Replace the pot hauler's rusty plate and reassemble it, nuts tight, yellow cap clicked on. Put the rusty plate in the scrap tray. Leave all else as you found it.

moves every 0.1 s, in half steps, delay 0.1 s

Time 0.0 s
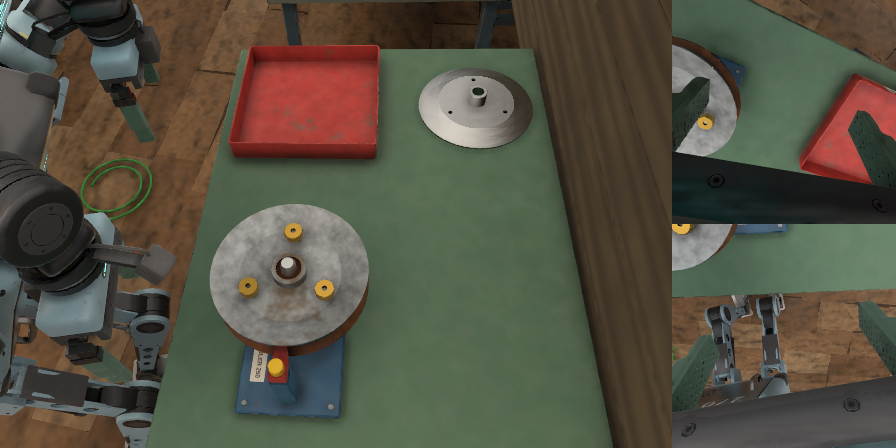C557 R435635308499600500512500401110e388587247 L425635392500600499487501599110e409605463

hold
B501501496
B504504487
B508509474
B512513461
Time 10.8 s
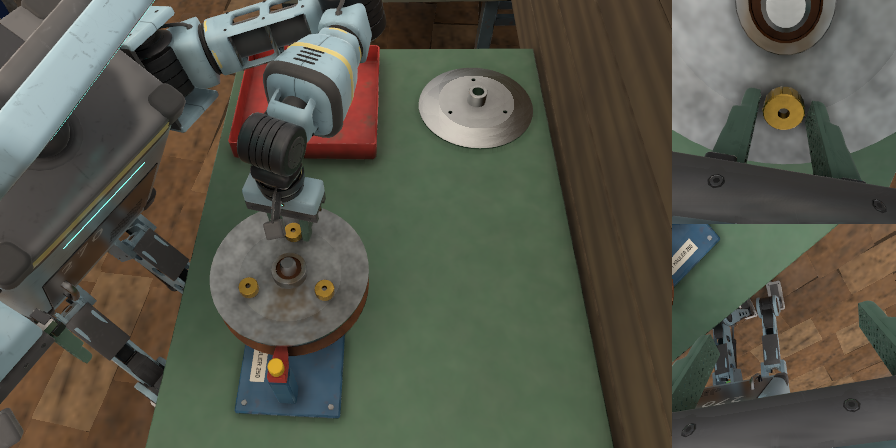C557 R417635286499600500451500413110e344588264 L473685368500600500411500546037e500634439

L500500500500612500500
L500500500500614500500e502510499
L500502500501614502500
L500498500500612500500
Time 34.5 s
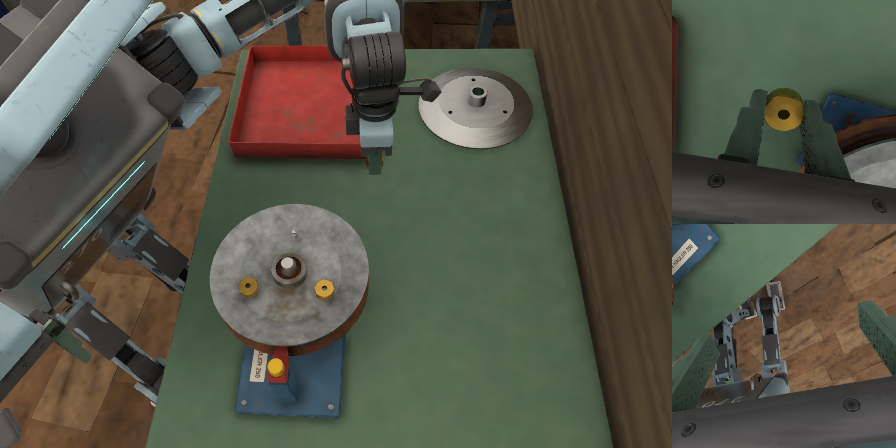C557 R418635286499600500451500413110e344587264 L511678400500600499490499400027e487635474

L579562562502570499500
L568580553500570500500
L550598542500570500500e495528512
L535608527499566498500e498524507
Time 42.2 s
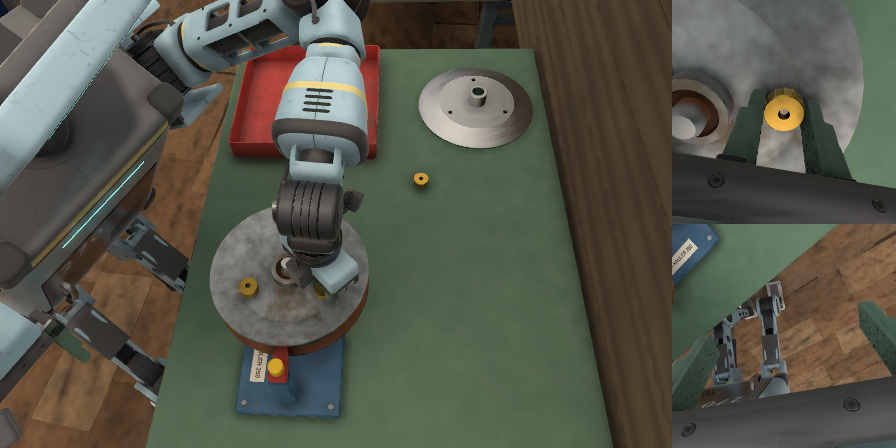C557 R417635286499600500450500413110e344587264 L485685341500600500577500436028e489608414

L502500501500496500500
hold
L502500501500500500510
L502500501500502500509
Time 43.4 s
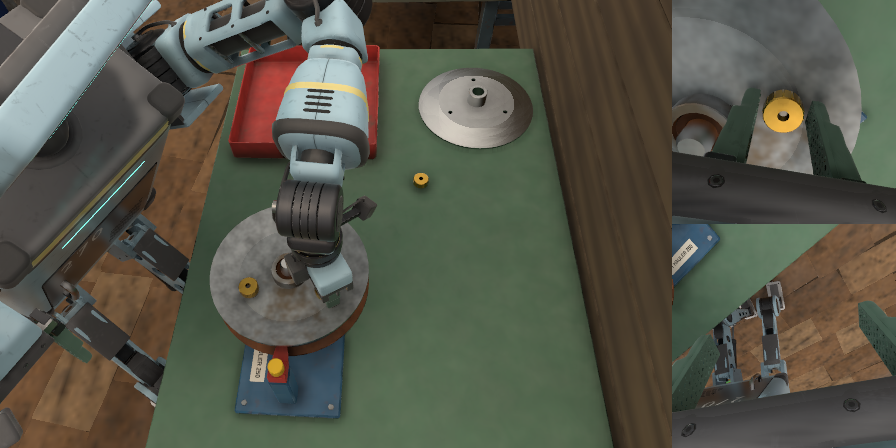C557 R418635286499600500451500413110e344587264 L486685341501600500526500404037e492613416

L498502501501612502500
L499498498500612500500
L500500500500614500500
L500500500502614499500
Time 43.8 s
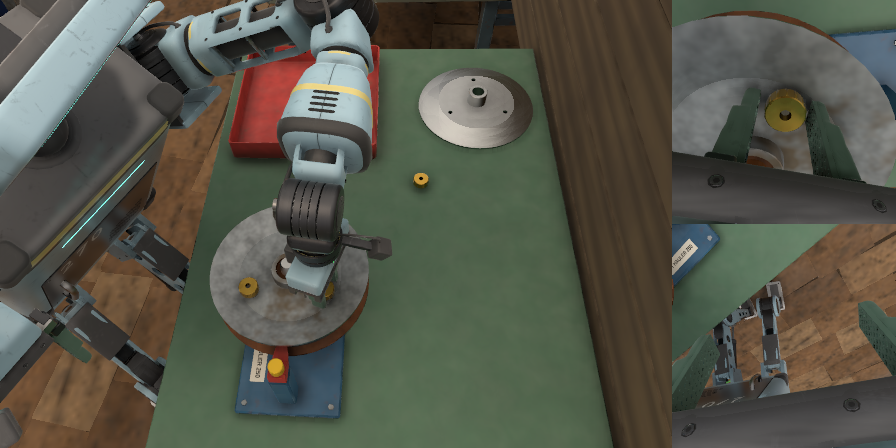C557 R417635286499600500450500413110e344587264 L486685341501600500445500416037e495619417

L500500500502612499500e507518502
L499500498500612500500
L500500500501612502500e506518500
L500502500501612502500
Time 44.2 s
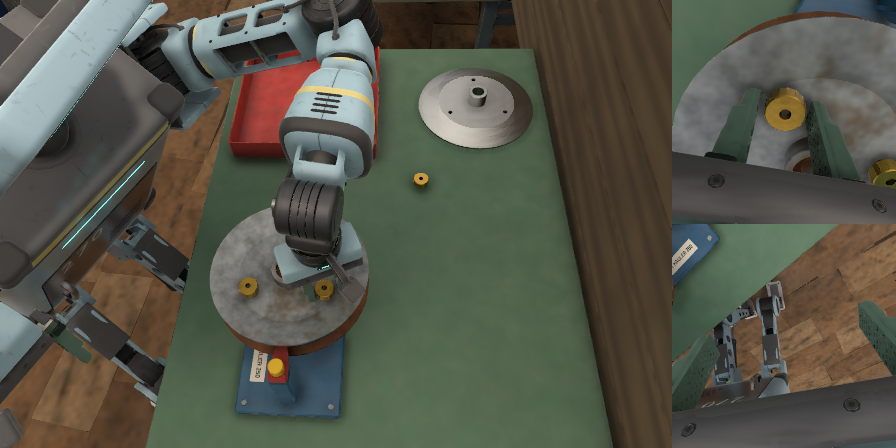C557 R417635286499600500450500413110e344587264 L486685341501600500401501485037e497623417

L500500500500614500500
L500502500500614500500e504514499
L500500500500612500500
L500500500502612499500
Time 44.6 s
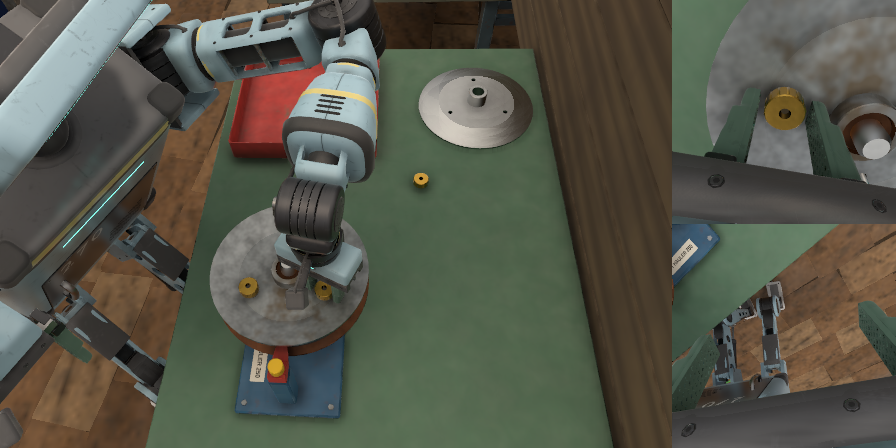C557 R418636286499600500450500413110e344587264 L486685341500600499424501564037e498627417

L500500500502612499500
L499500498501614502500e504516499
L500500500501614502500
L500500500500612500500
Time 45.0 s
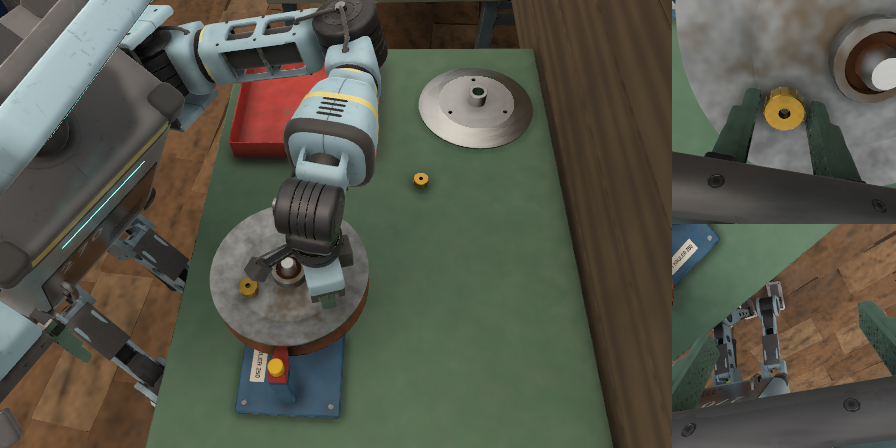C557 R418635286499600500451500413110e344587264 L486685341500600500498500600037e499630417

L500500500502612499500e501508498
L500500500502612499500
L498500501500612500500
L500500500500614500500
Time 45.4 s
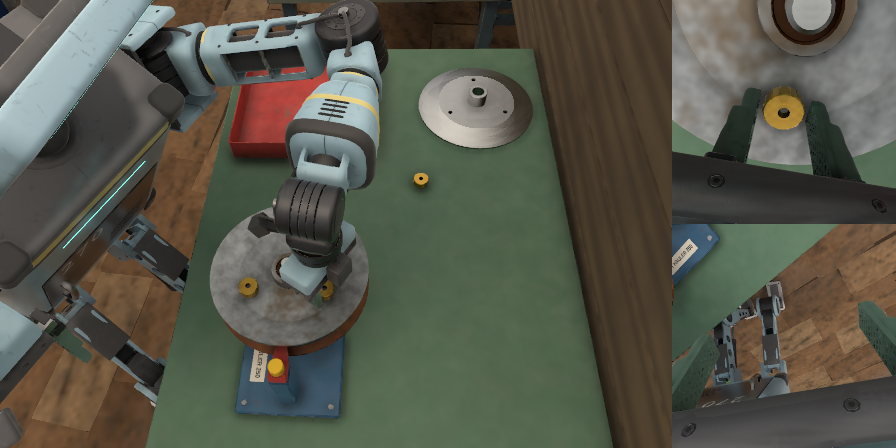C557 R417635286499600500450500413110e344587264 L486685341500600500573500568037e499633417

L500500500500606500463e501508496
L500500500502566499500
hold
L500500500500504500500
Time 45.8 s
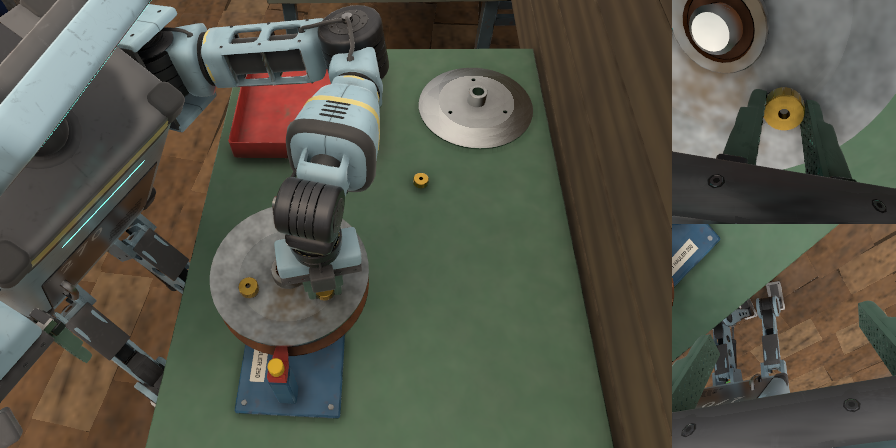C557 R417635286499600500451500413110e344587264 L486685341500600500599500514028e499634416

L500500500500492500500
L500500500500452500500
L500500500500410500500
L500500500500392500500e498488499
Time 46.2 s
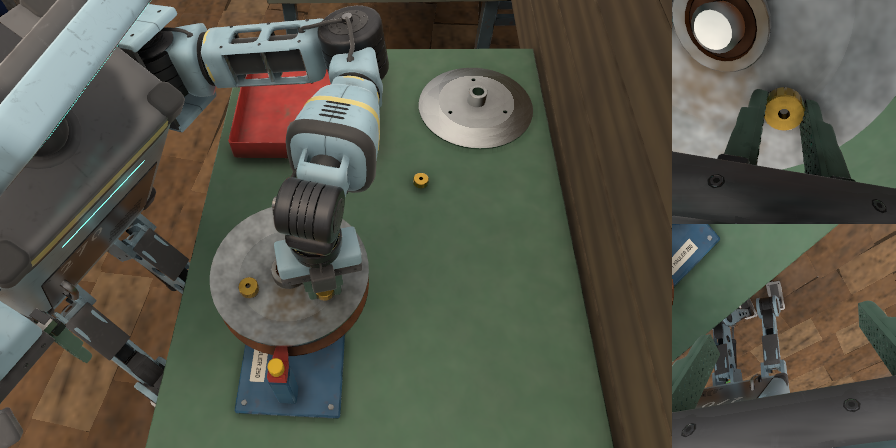C557 R418635286499600500450500413110e344587264 L486685341500600500593500537027e499634416

L500500500500388500500
L500500500499386498500e497482503
L500500500499386498500
L500500500499388498500
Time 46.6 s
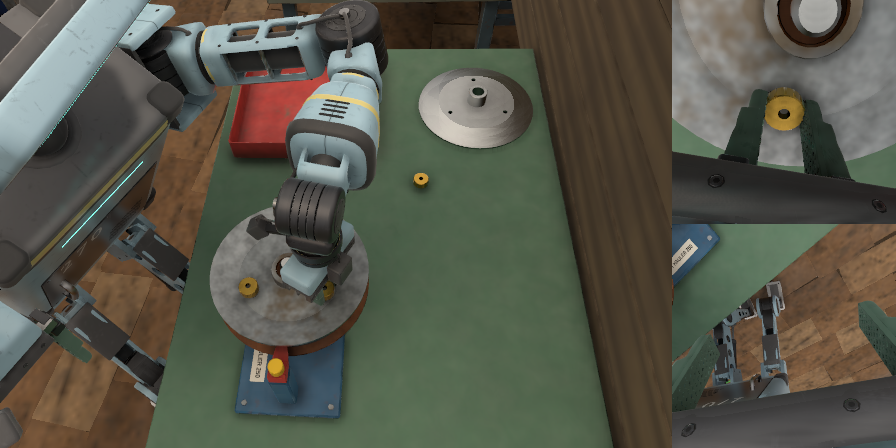C557 R418636286499600500450500413110e344587264 L486685341500600500534500594027e499631417

L500500500499388498500e496482499
L502500499499388498500
L502500499499388498500
L502500499499386498500e494478502
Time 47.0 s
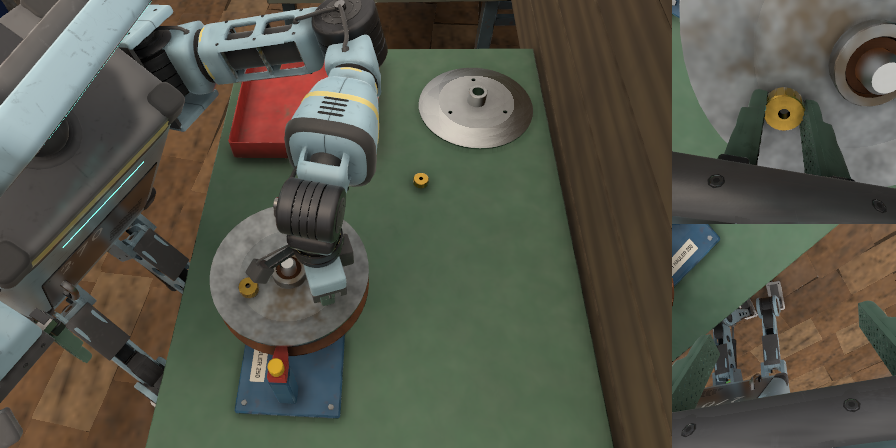C557 R417635286499600500451500413110e344587264 L486685341499600500453500588027e498628417

L502500499499386498500
L502500499499386496500
L502500499499388496500
L502500499499388498500e493480498
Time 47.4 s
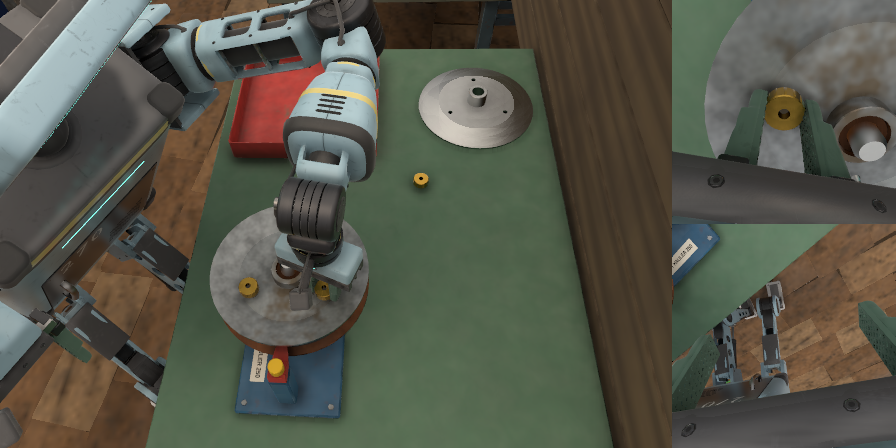C557 R417635286499600500451500413110e344587264 L485685341499600500403500523027e497624417

L502500499499386498500
L502500499501386498500
L502500501501388498500e491476496
L502500501501388498500
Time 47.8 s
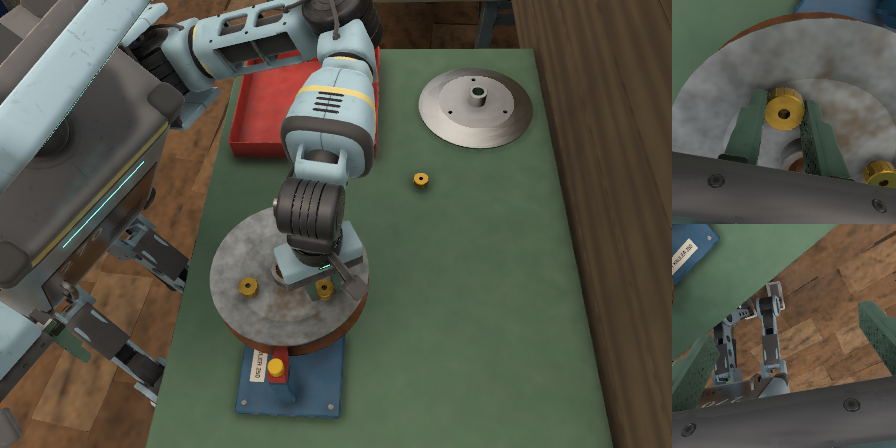C557 R417635286499600500451500413110e344587264 L485685341499600499418499442027e495620417

L502500501501386498500e488472495
L502500501501386498500
L502500501501388498500
L502500501501388498500e485472492
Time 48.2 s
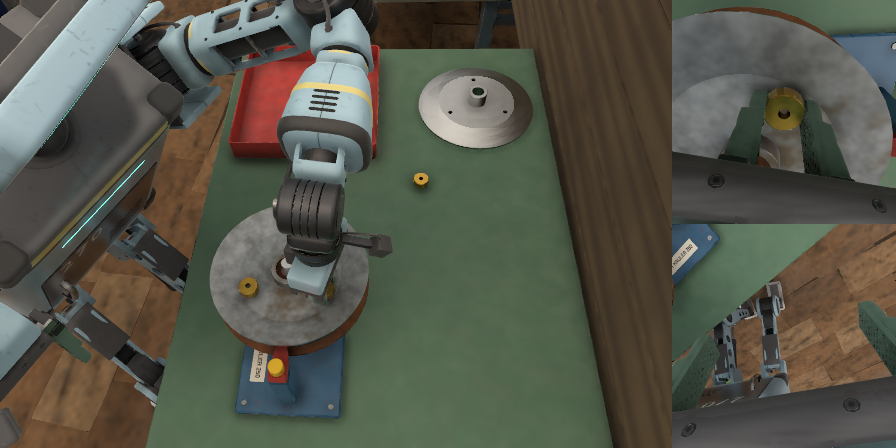C557 R417635286499600500450500413110e344587264 L485685341500600499489499401027e493615416

L502500501501386498500
L502500501501386498500
L503500503501396498500e483470490
L503500503501434498500
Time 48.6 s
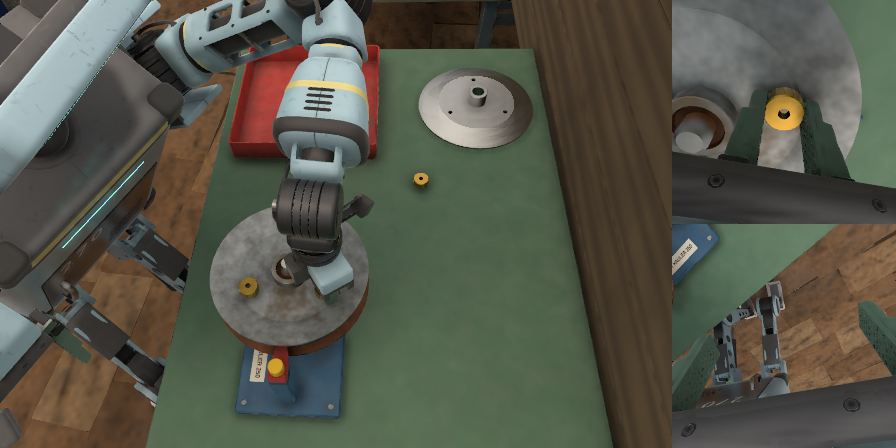C557 R417635286499600500450500413110e344587264 L485685341500600499567499425027e490609415

hold
L503500503502496499500
hold
hold
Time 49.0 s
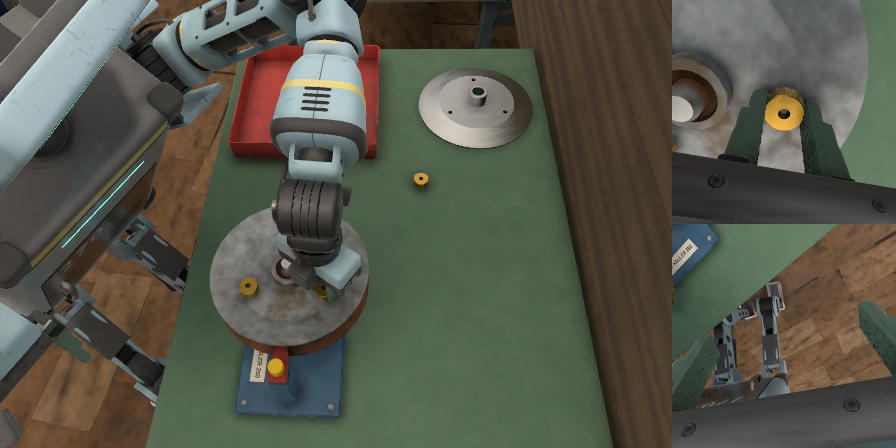C557 R417635286499600500450500413110e344587264 L485685341500600499580500440027e489608415

L503500503502502499510
hold
hold
hold
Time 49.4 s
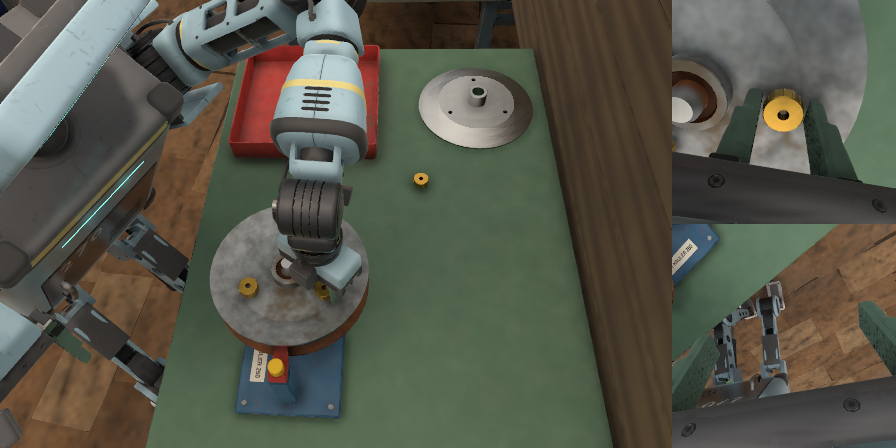C557 R418635286499600500451500413110e344587264 L486685341500600500580500440037e490608415

L499500498502508499500
L499500498500546500500
L500502500500590500500
L500502500500610500500
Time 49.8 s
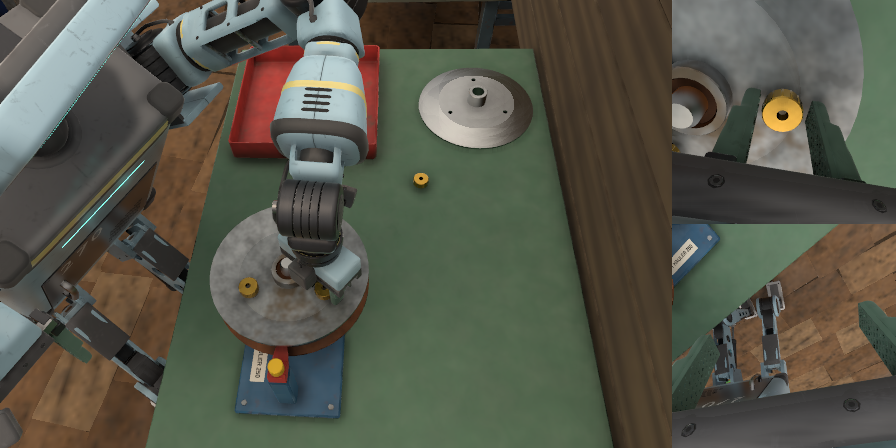C557 R417635286499600500451500413110e344587264 L486685341500600500563500423037e491611415

L500500500500612500500
L500500500502612499500e509520504
L500500500502612499500
L499500498501612502500
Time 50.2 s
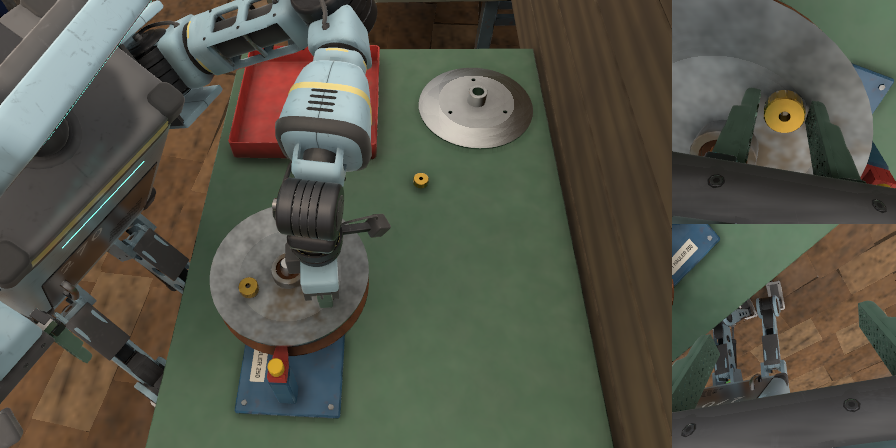C557 R418636286499600500450500413110e344587264 L486685341501600500485500401037e494616416

L499500498501614502500
L500500500500614500500e507516502
L498500501500612500500
L498500501500612500500
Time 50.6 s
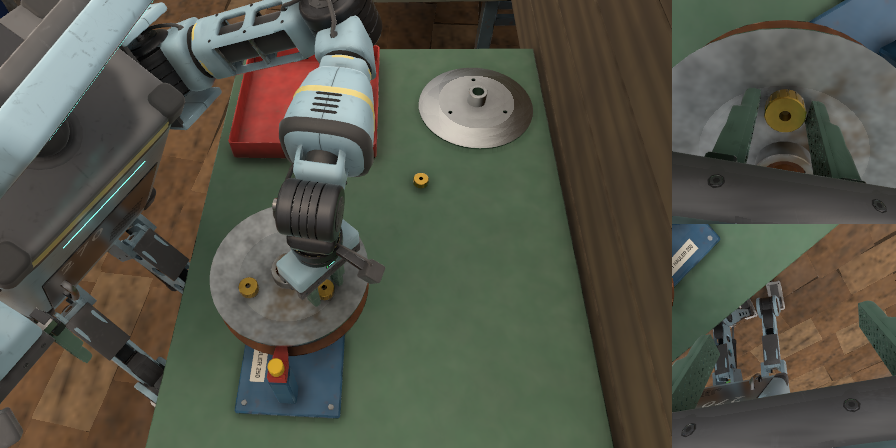C557 R418635286499600500451500413110e344587264 L486685341501600500416500446037e496621417

L500500500500612500500
L500500500502612499500e506518498
L500500500502614499500
L499500498501614502500
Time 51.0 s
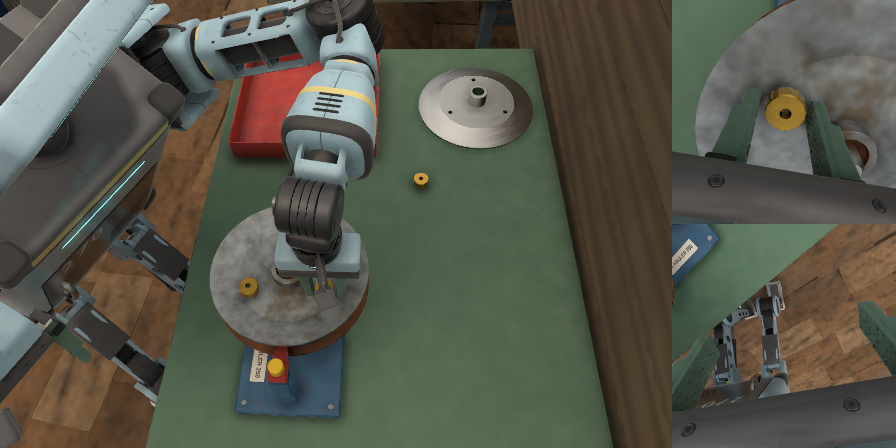C557 R418635286499600500451500413110e344587264 L486685341501600500404501527037e497625417

L500500500501612502500e504514499
L500500500500612500500
L500500500500612500500
L500502500502614499500
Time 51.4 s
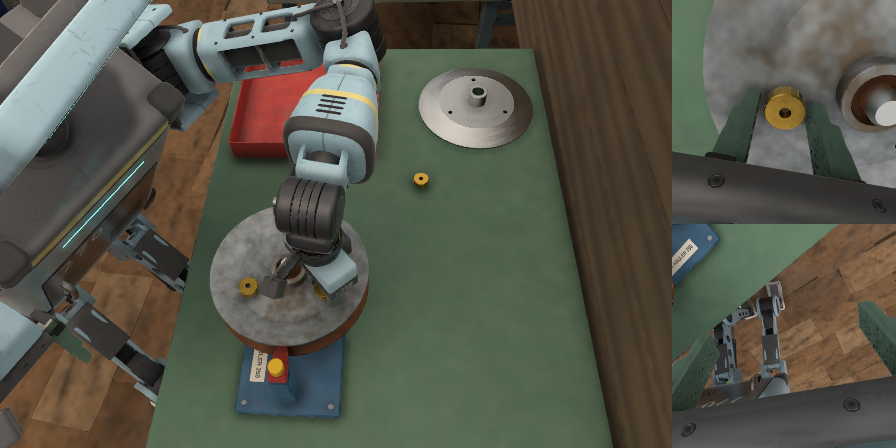C557 R418635286499600500451500413110e344587264 L486685341500600499457501590037e498629417

L500500500502614499500e501508498
L498500501502612499500
L499500498500612500500
L499500498501612502500
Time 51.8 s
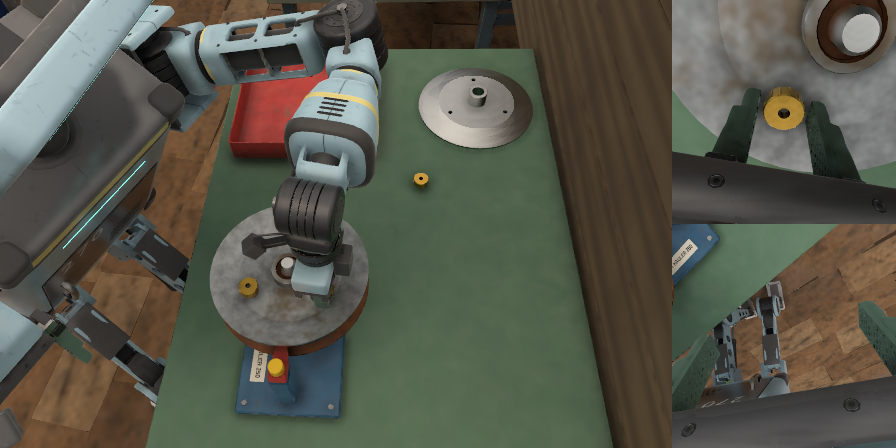C557 R417636286499600500450500413110e344587264 L486685341501600500539500592037e499632417

L500500500502612501500e501508498
L500500500502614499500
L500500500500606500463
L500502500500566500500
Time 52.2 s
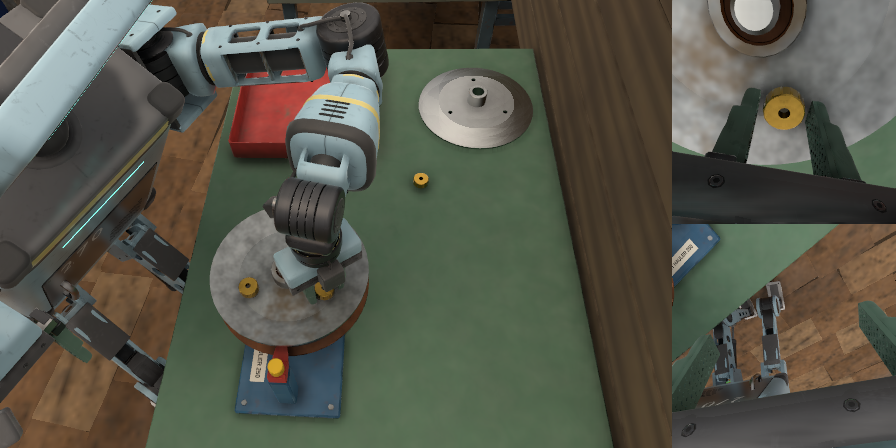C557 R417635286499600500451500413110e344587264 L486685341500600500595500533035e499635416

L500500500500524500500
hold
L500500500500492500500
L500500500500452500500
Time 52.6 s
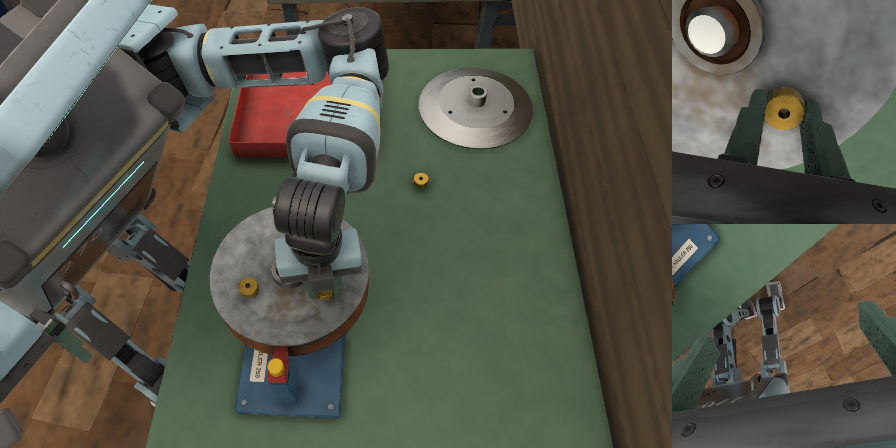C557 R418635286499600500451500413110e344587264 L486685341500600500599500514027e499635416

L500500500500410500500e498488499
L500500500500390500500
L500500500500388500500e497482503
L500500500499388498500
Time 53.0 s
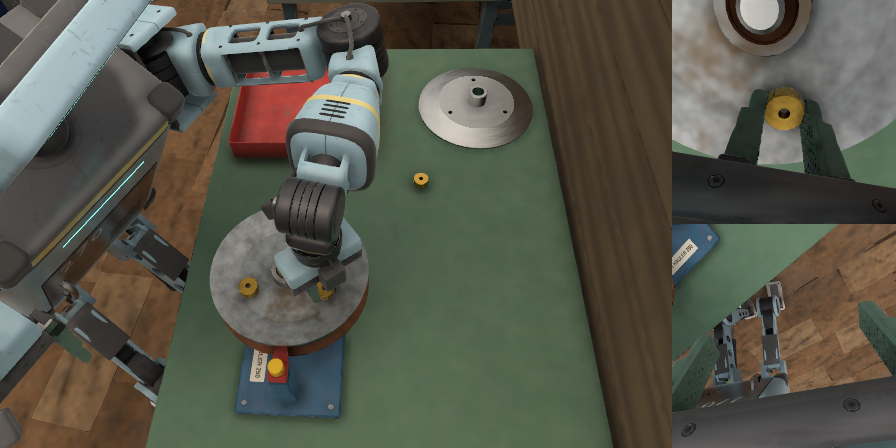C557 R417635286499600500450500413110e344587264 L486685341500600500570500572027e499632417

L500500500499388498500
L500500500499386498500
L500500500499386498500e496482501
L500500500499388498500
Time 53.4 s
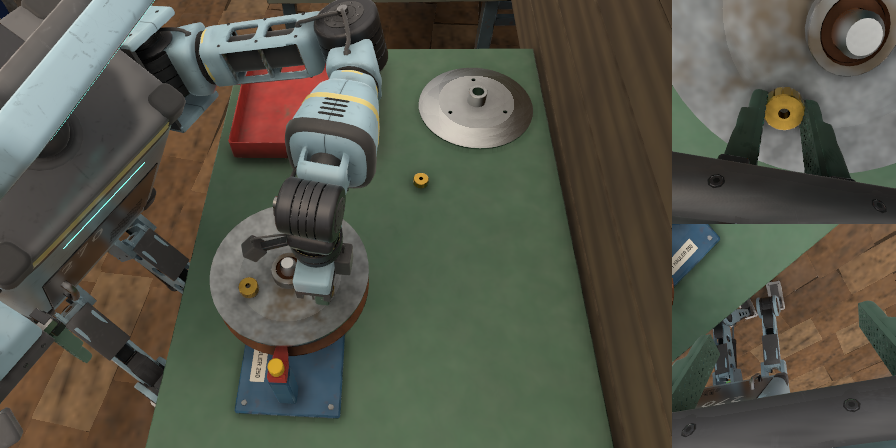C557 R418635286499600500451500413110e344587264 L486685341500600500493500600027e498629417

L500500500499388498500
L500500500499386498500e496484499
L500500500499386498500
L502500499499388498500e494478500
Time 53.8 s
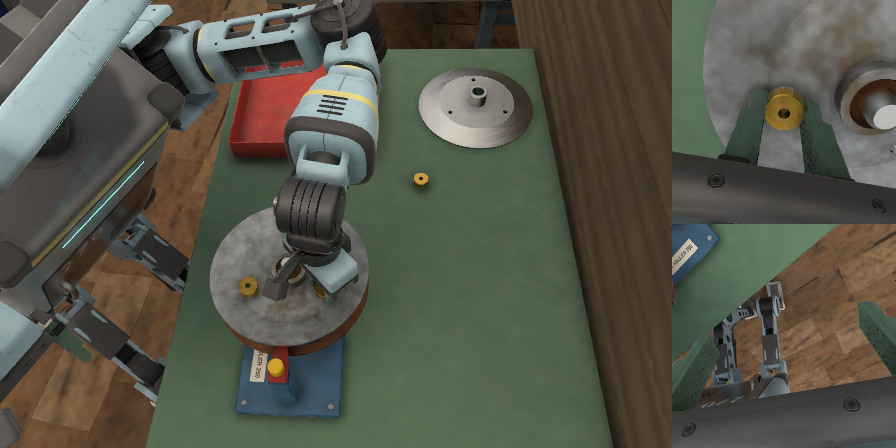C557 R418635286499600500450500413110e344587264 L486685341500600500421500561027e498626417

L502500499499388498500
L502500499499386498500
L502500499499386498500e491476498
L502500499499388498500
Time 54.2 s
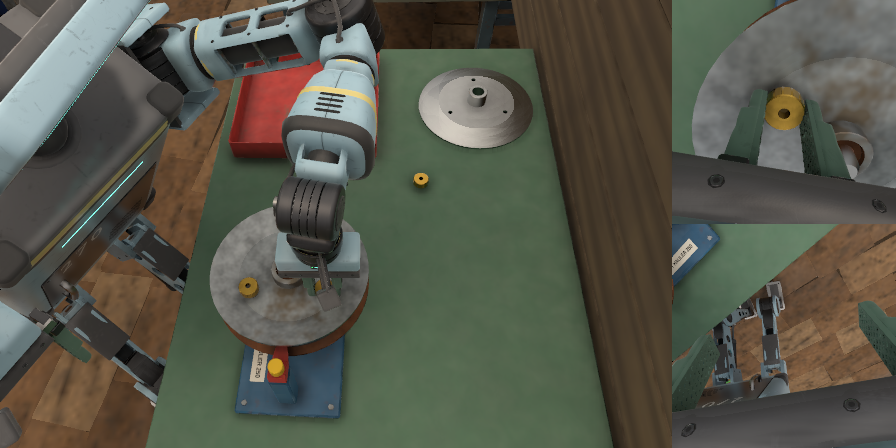C557 R417635286499600500450500413110e344587264 L485685341499600499402499481027e496622417

L502500499501388498500
L502500499501386498500
L502500501501386498500e488472495
L504500501501388498500
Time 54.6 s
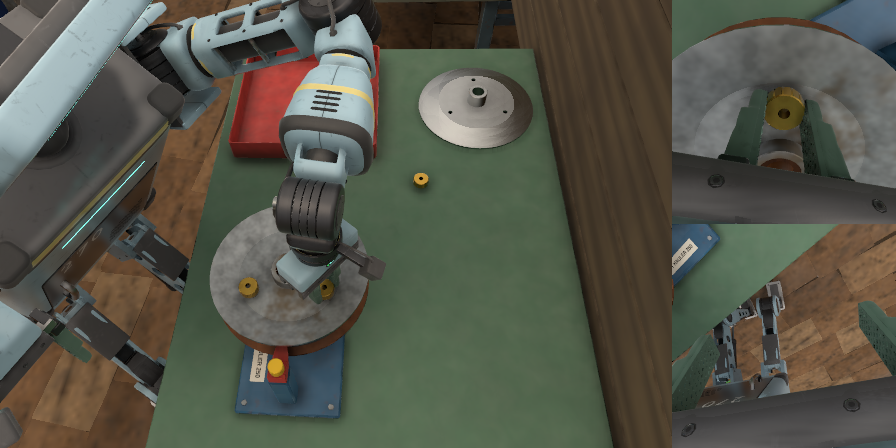C557 R417635286499600500451500413110e344587264 L485685341500600499449499414027e494617416

L504500501501388498500
L504500501501386498500
L504500501501386498500e483468492
L504500501501386498500
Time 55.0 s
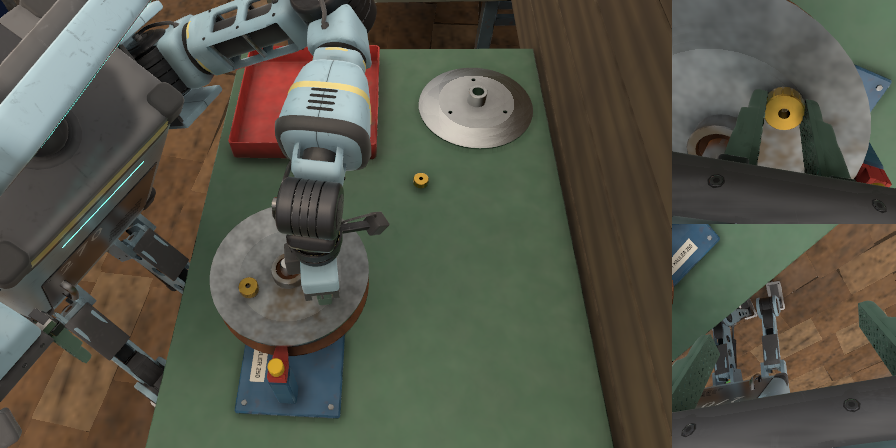C557 R417635286499600500450500413110e344587264 L485685341500600499531499405027e492612416

L505500503501394498500
L505500503501434498500
L505500503502476499500
hold
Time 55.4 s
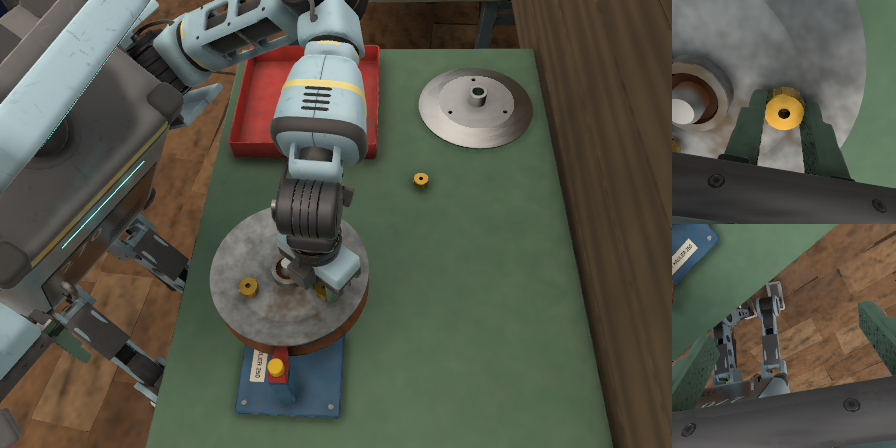C557 R417635286499600500450500413110e344587264 L485685341500600499580500440027e490609415

hold
L503500503502500499510
hold
L502500501502502499500
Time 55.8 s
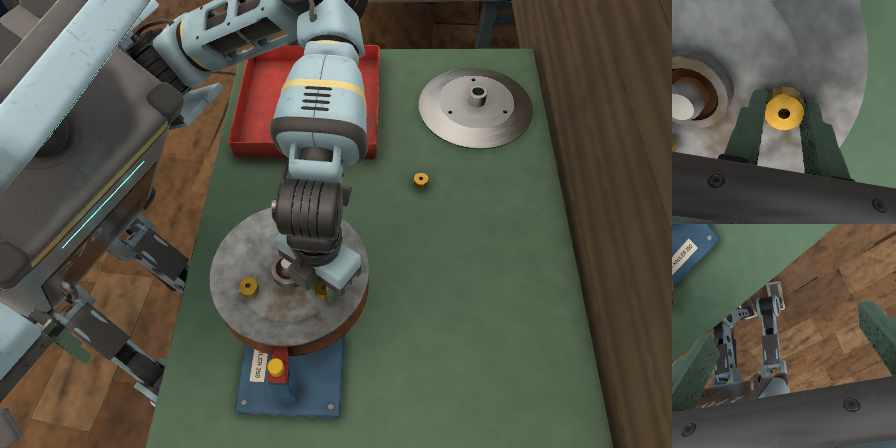C557 R417635286499600500451500413110e344587264 L486685341500600499580500440037e490608415

hold
L499500498500526500500
L500500500500570500500
L500502500500602500500e512520505
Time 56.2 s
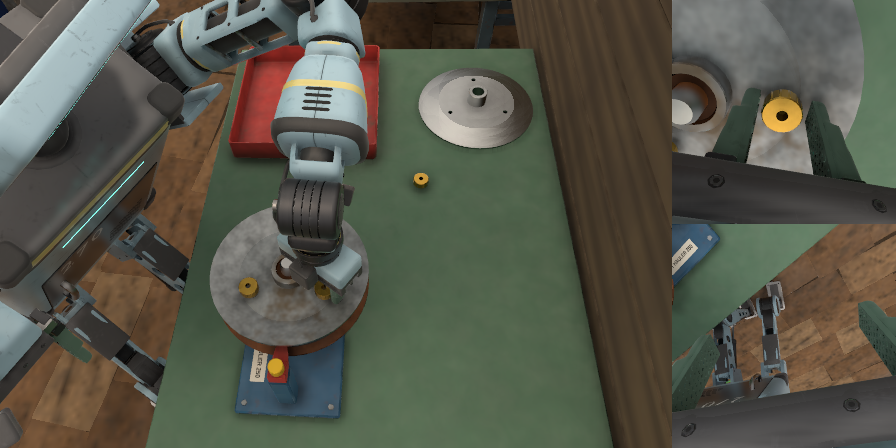C557 R417635286499600500451500413110e344587264 L486685341500600500570500429037e491610415

L500502500502612499500
L498500501502612499500
L500500500501612502500
L500500500501614502500
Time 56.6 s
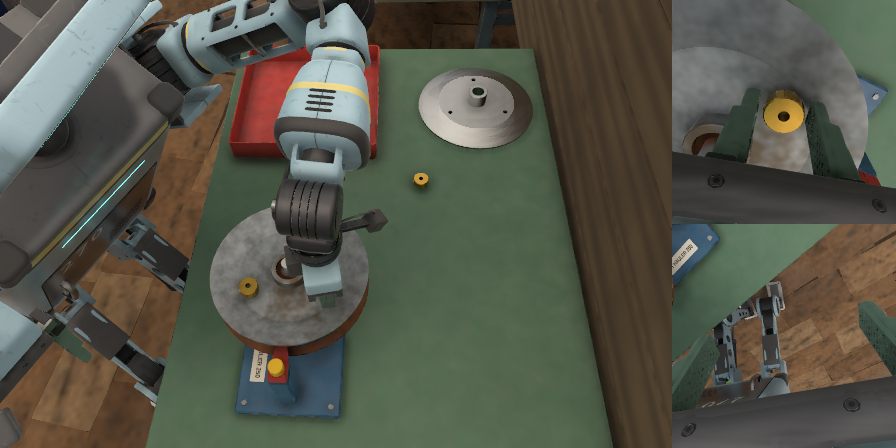C557 R417635286499600500450500413110e344587264 L486685341501600500495500400037e494616416

L500500500500614500500e509522504
L499500498500612500500
L498500499500612500500
L500500500500612500500e507518502
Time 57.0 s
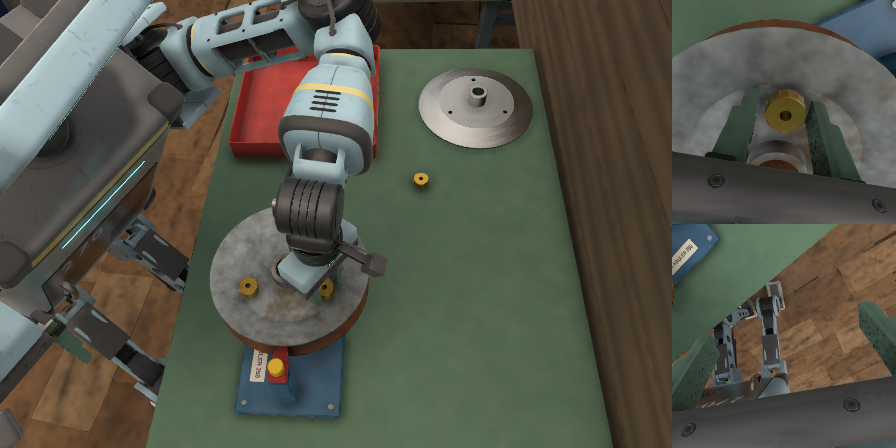C557 R417635286499600500450500413110e344587264 L486685341501600500422500437037e496621417

L500500500502612499500
L500500500502614499500
L500500500501614502500e505514503
L500500500501612502500
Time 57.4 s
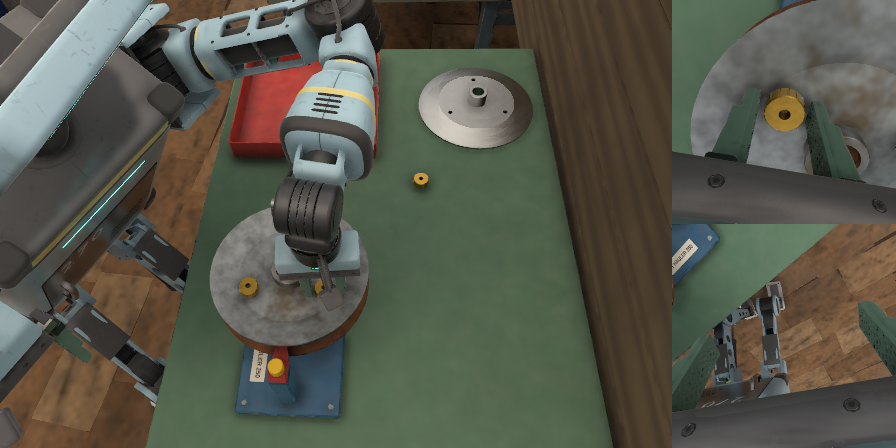C557 R417635286499600500450500413110e344587264 L486685341501600500402501517037e497625417

L500500500500612500500
L500500500500612500500
L499500498502612499500
L499500498502614499500e503514495
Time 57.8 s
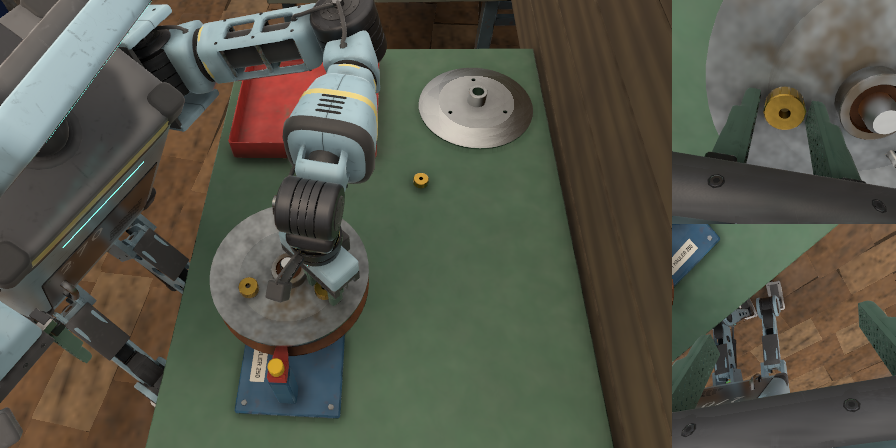C557 R418635286499600500451500413110e344587264 L486685341500600499447501585037e498629417

L500500500501614502500
L500500500501612502500e502510501
L500502500500612500500
L498500501500614500500
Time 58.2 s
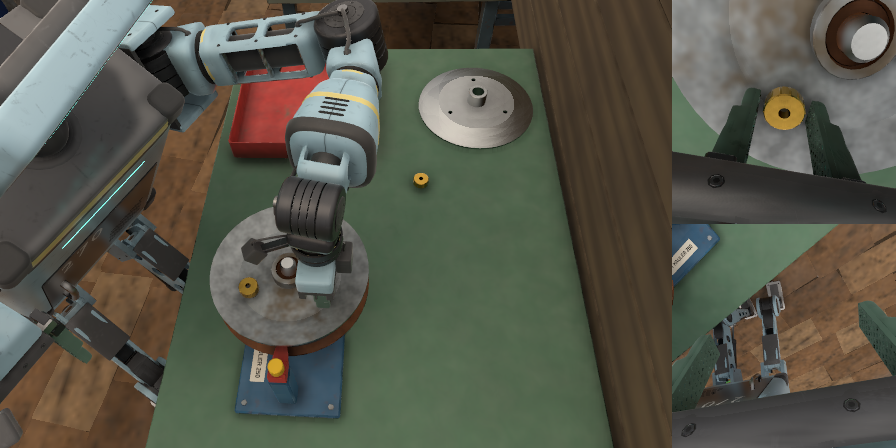C557 R418635286499600500450500413110e344587264 L486685341500600499539501592037e499632417

L500500500502614499500
L500500500502612499500e501508498
L500500500500612500500
L500500500500588500463
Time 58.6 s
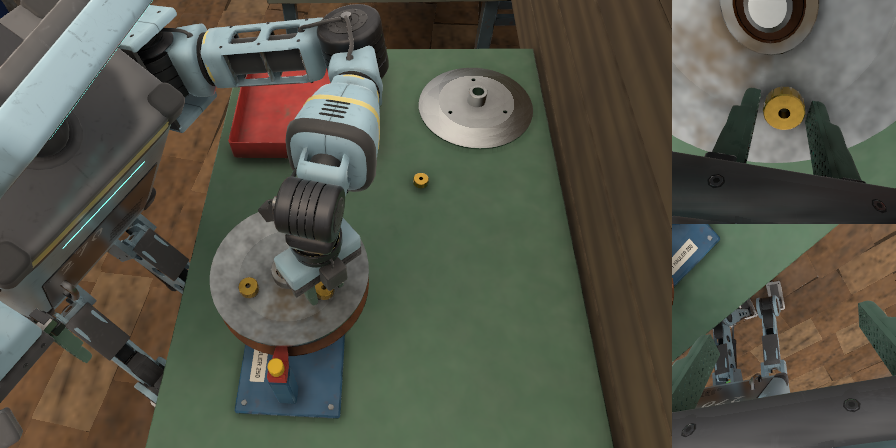C557 R418635286499600500451500413110e344587264 L486684341500600500591500542037e499634417

L500502500502542499500
hold
L500500500500500500500
hold
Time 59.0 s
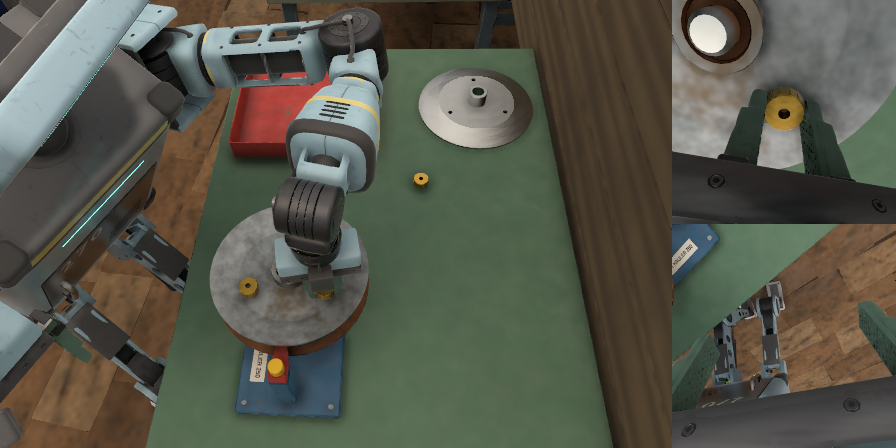C557 R417635286499600500451500413110e344587264 L486685341500600500599500514027e499635416

hold
L500500500500474500500
L500500500500430500500e498490501
L500500500500400500500
L500500500500390500500
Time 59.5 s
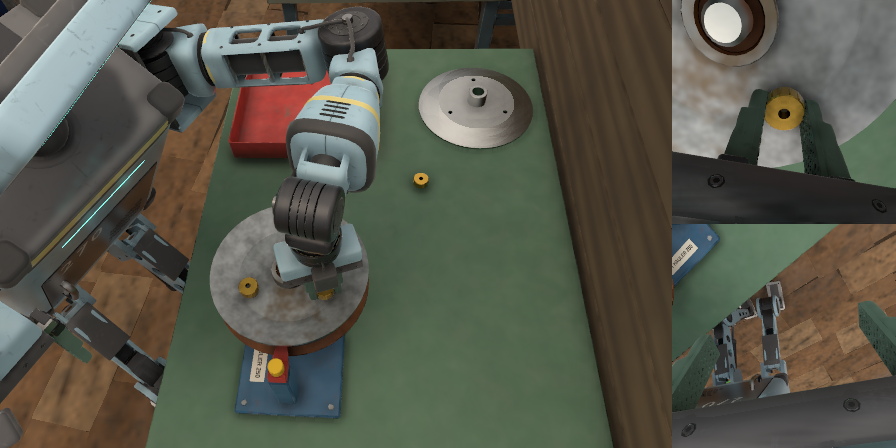C557 R418636286499600500450500413110e344587264 L486685341500600500589500546027e499634416

L500500500498386499500e497482505
L500500500498386499500
L500500500500388500500
L500500500499388498500
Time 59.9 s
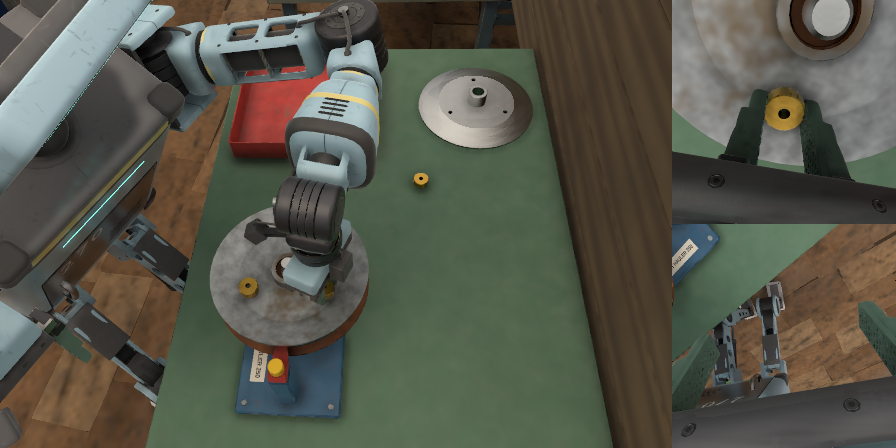C557 R417635286499600500451500413110e344587264 L486685341500600500514500599027e499631417

L500500500499386498500e497484503
L500500500499386498500
L500500500499388498500e495478504
L500500500498388499500
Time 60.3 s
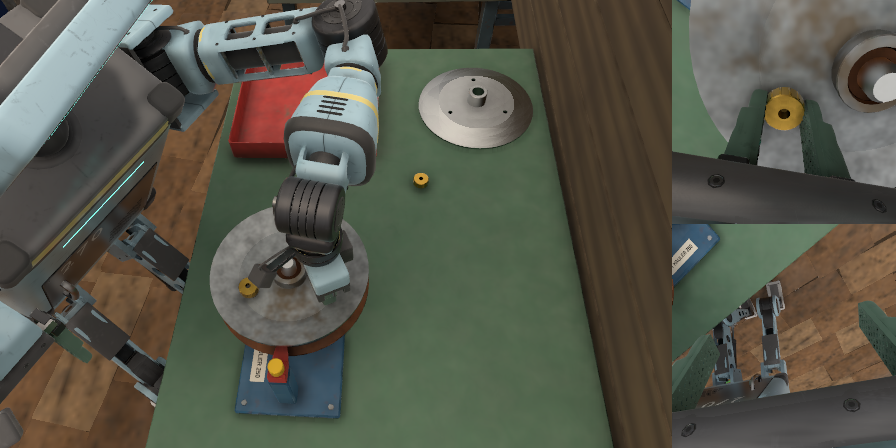C557 R418635286499600500450500413110e344587264 L486685341500600500444500583027e498627417

L502500499499386498500
L502500499499386498500e494480500
L502500499499388498500
L502500499499388498500
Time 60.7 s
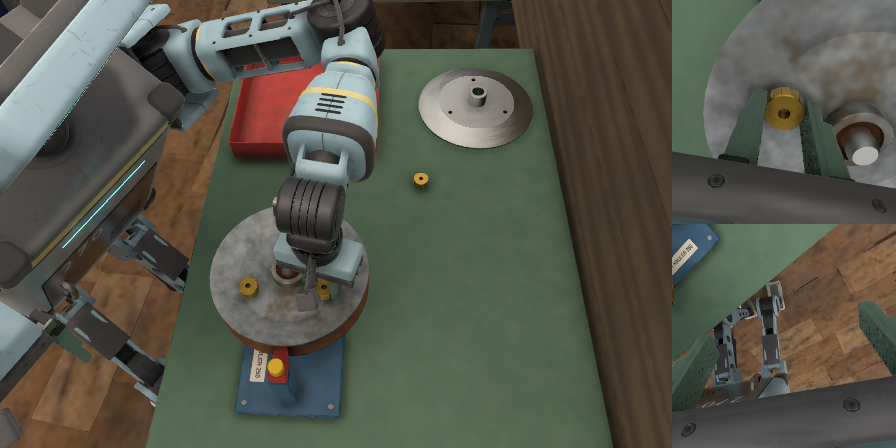C557 R417635286499600500450500413110e344587264 L485684341500600500401500513027e497624417

L502500499499386496500e493480498
L502500499499386496500
L502500499499388498500e491476496
L502500501501388498500
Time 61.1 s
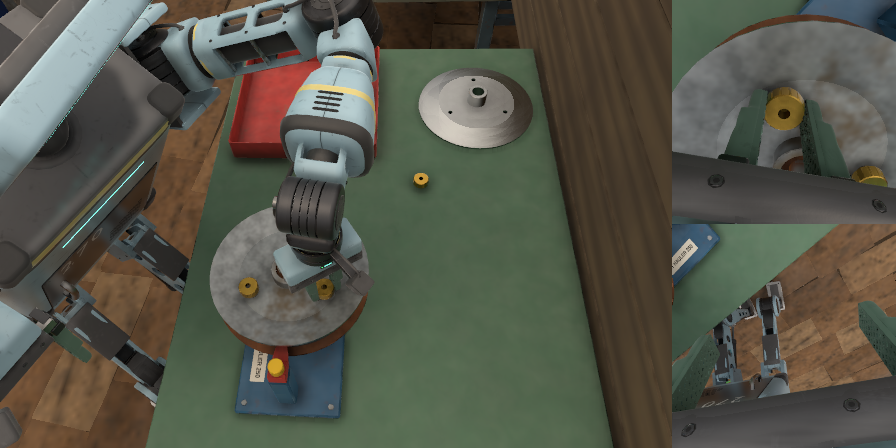C557 R417635286499600500451500413110e344587264 L485684341500600499425499434027e495619417

L502500501501386498500
L502500501501386498500e488474495
L502500501501388498500
L504500501501388498500e484468494
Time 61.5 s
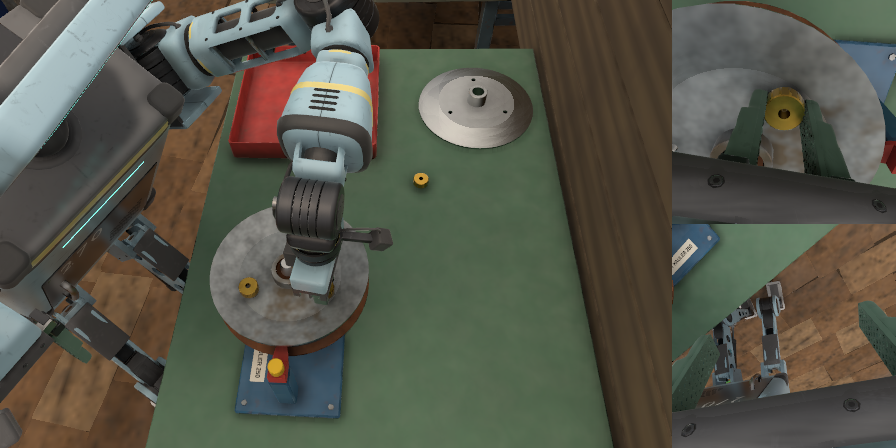C557 R417635286499600500450500413110e344587264 L485684341500600499510499400027e493615416

L504500501501386498500
L504500501501386498500
L505500503501412498500
L503500503501458498500
